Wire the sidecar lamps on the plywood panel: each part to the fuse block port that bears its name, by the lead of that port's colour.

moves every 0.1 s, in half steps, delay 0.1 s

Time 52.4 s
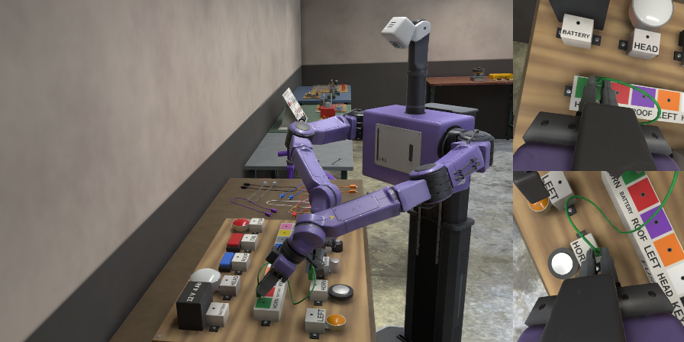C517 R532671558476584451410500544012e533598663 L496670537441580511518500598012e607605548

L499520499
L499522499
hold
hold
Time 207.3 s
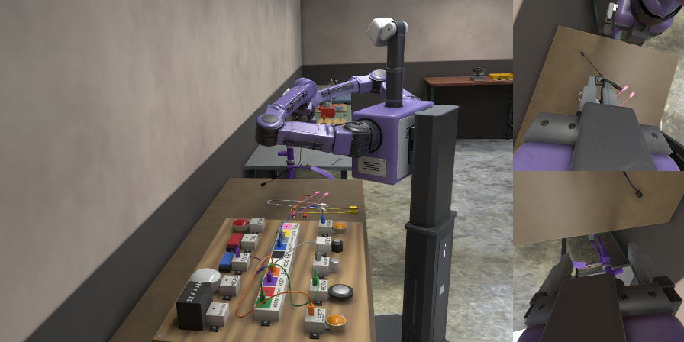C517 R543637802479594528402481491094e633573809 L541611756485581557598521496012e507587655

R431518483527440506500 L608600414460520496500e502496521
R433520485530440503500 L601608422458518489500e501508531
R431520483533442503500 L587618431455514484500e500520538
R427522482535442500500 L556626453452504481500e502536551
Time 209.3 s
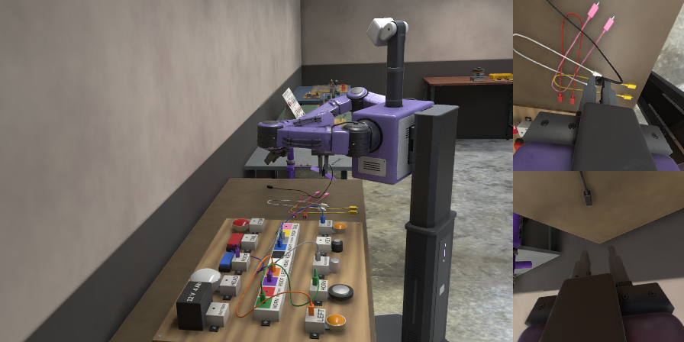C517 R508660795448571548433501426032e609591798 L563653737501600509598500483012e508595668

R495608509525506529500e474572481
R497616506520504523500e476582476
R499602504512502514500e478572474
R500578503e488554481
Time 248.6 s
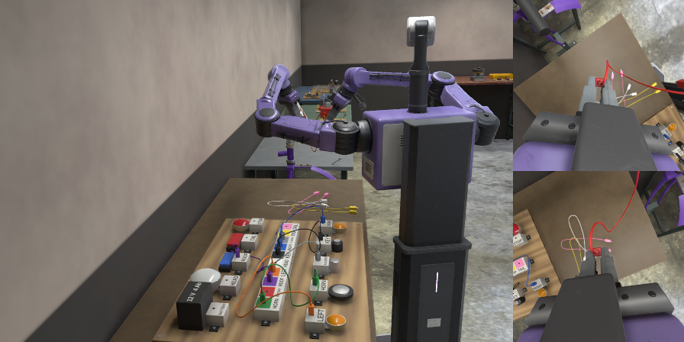C517 R571604747452585522542500591012e681568727 L542604775537589526558500418012e508589682

B424500499
B425500500
B427500499
B430500499
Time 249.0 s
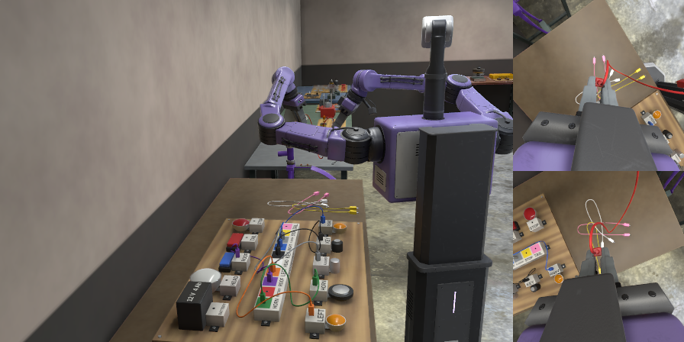C517 R574604716452585522542500591012e684568697 L545603745537589527558500418012e511589652

B434500499
B440500500
B447500500
L500502503499500499500 B454500500
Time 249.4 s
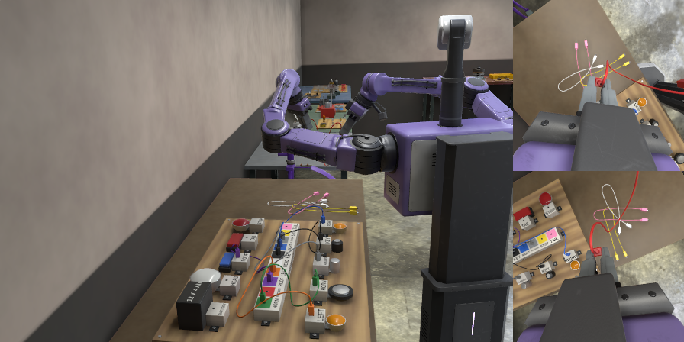C517 R577604690452585523542500591012e686568672 L548603719537589527558501418012e513589627

B462500500
B471500500
B480500500
L500502506 B490500500
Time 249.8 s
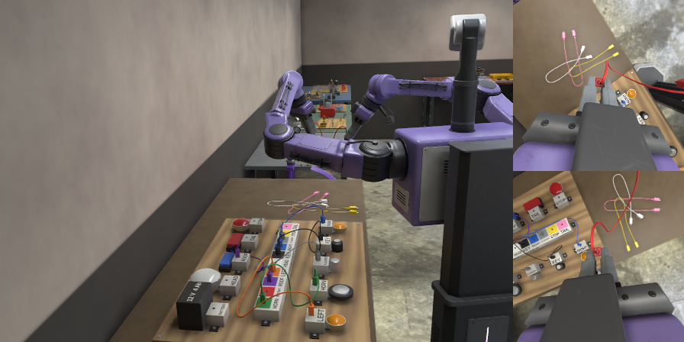C517 R578604676452585523542500591012e688568660 L549603704537589526558500418012e514589615

B497500503
B501500509
B501500518
B500500527
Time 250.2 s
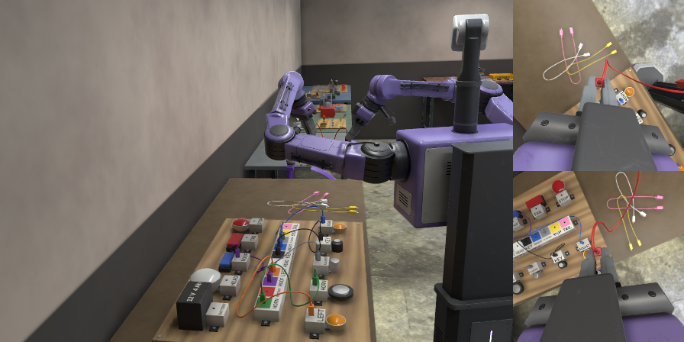C517 R577604674452585522541500591012e686568660 L547604703537589526559500419012e513589611

R497498494 L497498494 B500500536
B500500544
B500500551
L500500500 B500500558
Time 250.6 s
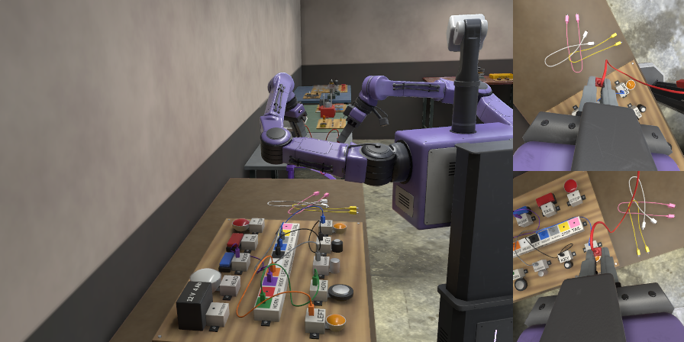C517 R566604666450585517531500595012e675568664 L534603691534589530567500426012e510589596

R499500499 L499500499 B500500564
B500500571
B500500576
L500498497500498500500 B500500580
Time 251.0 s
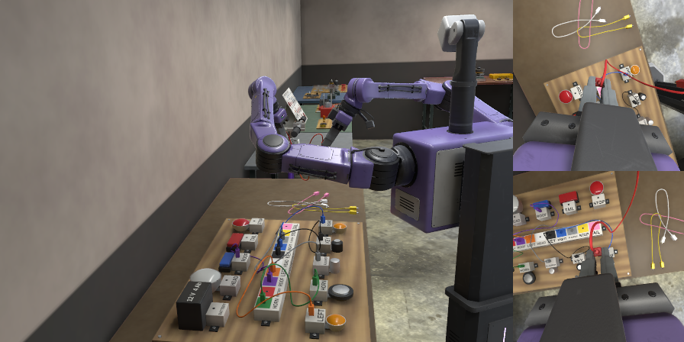C517 R550604651447585507513500599012e656568669 L514604669528589536579500439012e507589570

B500500583
B500500586
R501498499500498500500 B500500589
B500500590
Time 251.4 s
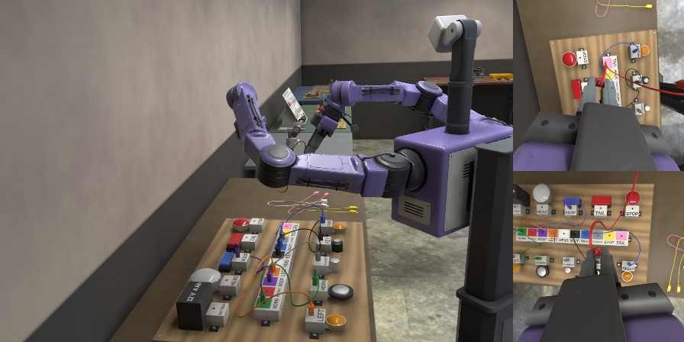C517 R534604627447585495490500599012e633568669 L494604636518589542592500460012e512589538

B500500590
L501500499 B500500589
B500500587
B500500585
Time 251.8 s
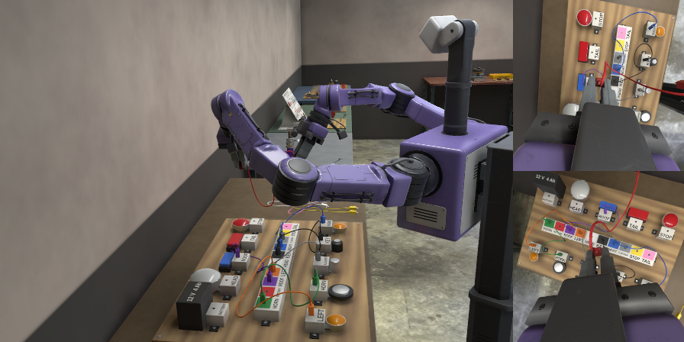C517 R523604598451585481464500593012e609568664 L483604597508589545599500484012e524589506

B500500581
R501500501 B500500577
B500500572
B500500567
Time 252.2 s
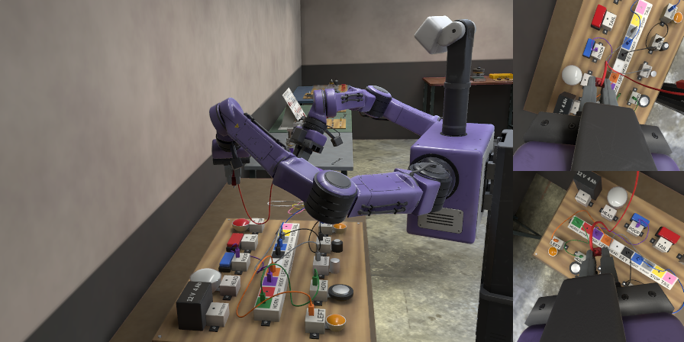C517 R521604570456585471444500583012e590568654 L481604561497589545600500507012e541589482

B500500560
L500498503 B500500553
B500500545
R502498504 B500500537
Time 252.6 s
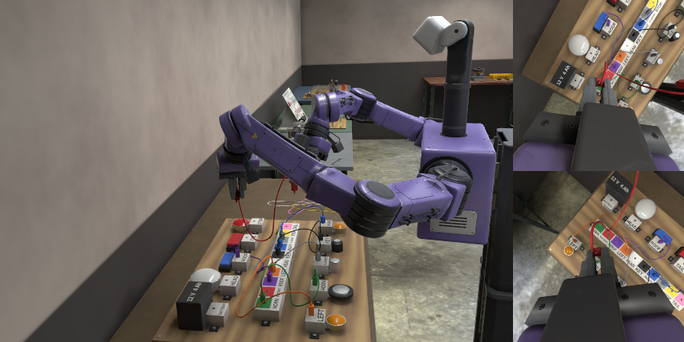C517 R522604550461585464431500573012e577568645 L485604534490589544597500523012e556589468

L502500504 B500500529
B500500520
R500500503 B500500512
R499500504500502500500 L499500504500502500500
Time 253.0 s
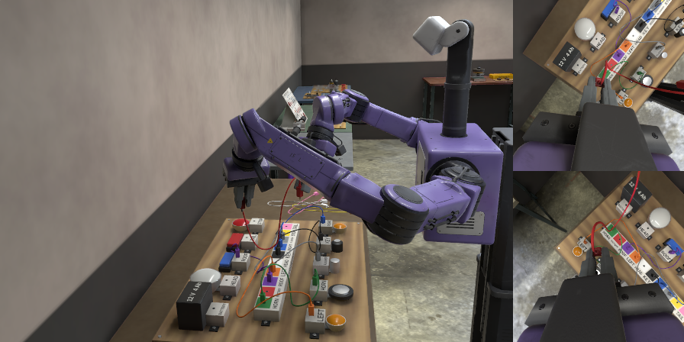C517 R525604542464585461426500567012e573568641 L488604523486589543595500530012e563589462

hold
hold
hold
hold
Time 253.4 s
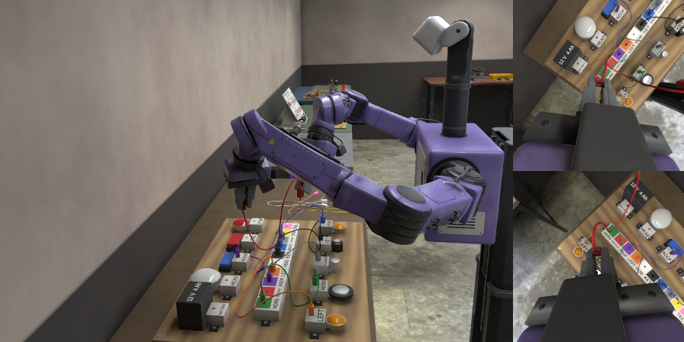C517 R524604542464585461426500568012e573568641 L488604523487589543595500530012e563589462

hold
R496512502 L496512502
R487528505 L487528505
R469564510 L472564507
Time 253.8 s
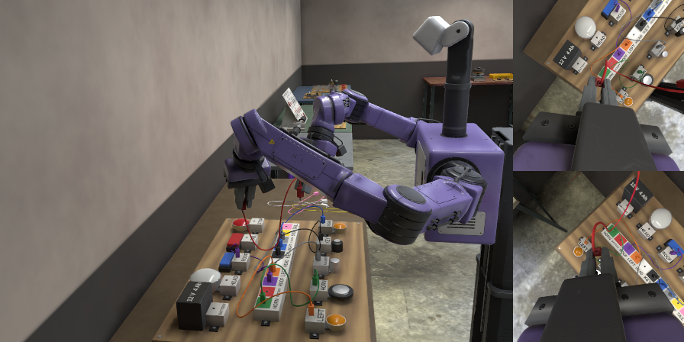C517 R524605542464585461426500568012e573569641 L488605523487589544595500530012e563589463

R450596514500498500500e478558507 L457596509500498500500
R437626516e473578506 L441626511
R431640516499496499500e475588504 L433640515500496500500
R433644517500496500500e480584498 L433646515501496501500
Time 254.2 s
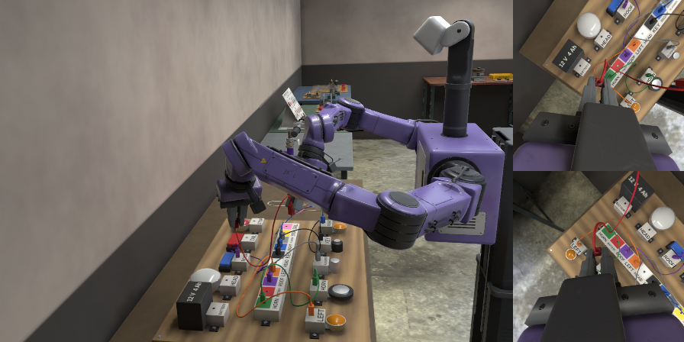C517 R515622544465585461426500567012e569581642 L480622525487589544595499531012e559595466

R436644517500496500500e484588494 L437646513500494503500
R444640517499496501500e487584488 L444640511
R454632512e492580488 L454630509500496503500
R469602510e497560489 L469602507e488530522
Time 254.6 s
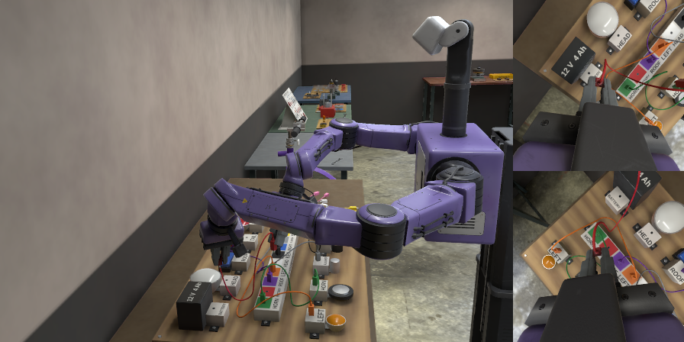C517 R504648547466585460424501565012e566596641 L469648527486589543594499533012e554603472

R485570505 L483572504e491526516
R496534502 L494534503e495518509
L500512500
hold
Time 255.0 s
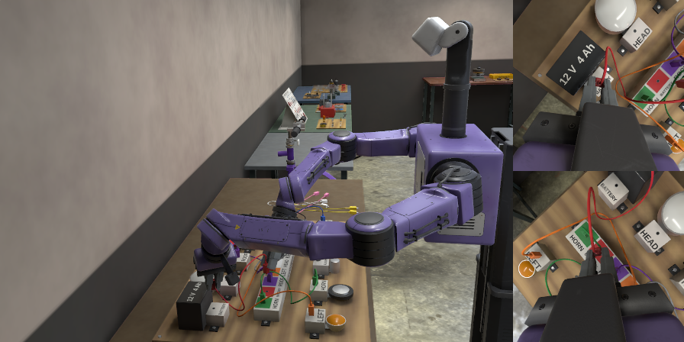C517 R501660548466585459424501565012e566601639 L466660528485589544594500534012e552607474

L500500500
hold
hold
hold
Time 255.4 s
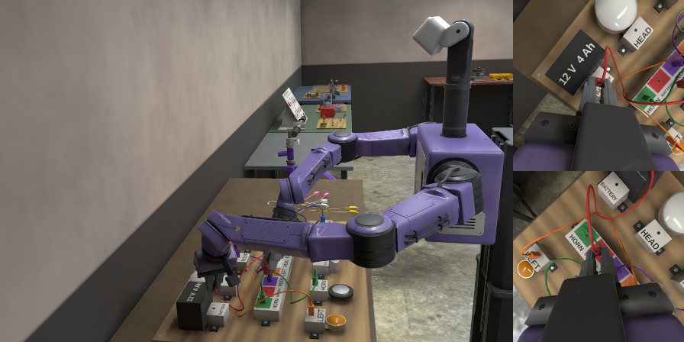C517 R501660548466585459424501565012e566601639 L466660528484589543594500534012e553607474

L501498501
R500500497
hold
L500498500
hold
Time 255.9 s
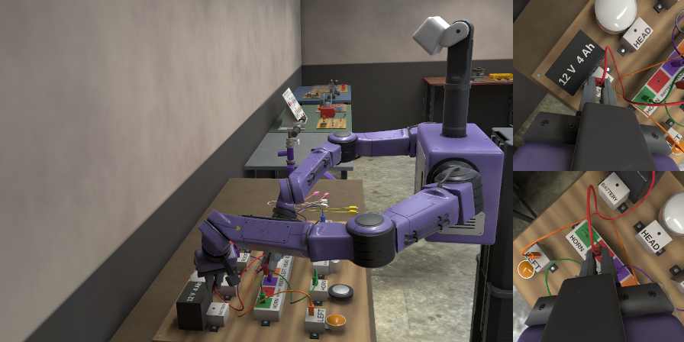C517 R501660548466585459424501565012e566601639 L466660528484589543594500534012e553607474

hold
R500514503 L500514500
R499528504 L500530500
R499544504 L499546499
